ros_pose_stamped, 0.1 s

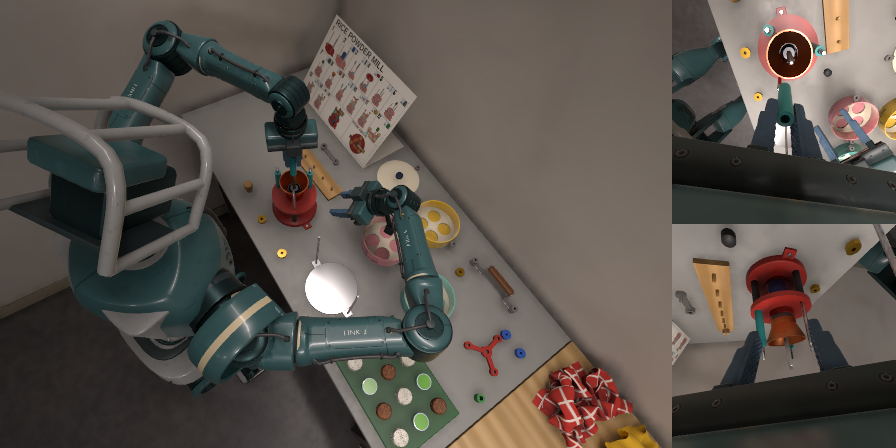R 448 -105 187, -19 68 -71, -96 -27 0, 52. L 397 21 304, 1 0 -100, 79 -62 1, 16. Base. Camera 54 -354 1020, 37 23 -90, 68 -73 9
right_pose: {position: {x: 0.4482, y: -0.1050, z: 0.1867}, orientation: {x: -0.736, y: 0.560, z: 0.303, w: 0.232}}
right_gripper: {position: 0.0520}
left_pose: {position: {x: 0.3969, y: 0.0214, z: 0.3041}, orientation: {x: 0.899, y: 0.438, z: 0.004, w: 0.004}}
left_gripper: {position: 0.0160}
base: {forward: 0.0000, left: 0.0000, turn_left: 0.000}

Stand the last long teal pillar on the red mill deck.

right_pose: {position: {x: 0.4484, y: -0.1049, z: 0.1866}, orientation: {x: -0.736, y: 0.560, z: 0.303, w: 0.232}}
left_pose: {position: {x: 0.3815, y: 0.0060, z: 0.2769}, orientation: {x: 0.920, y: 0.391, z: -0.001, w: 0.004}}
left_gripper: {position: 0.0000}
base: {forward: -0.0001, left: 0.0002, turn_left: 0.000}
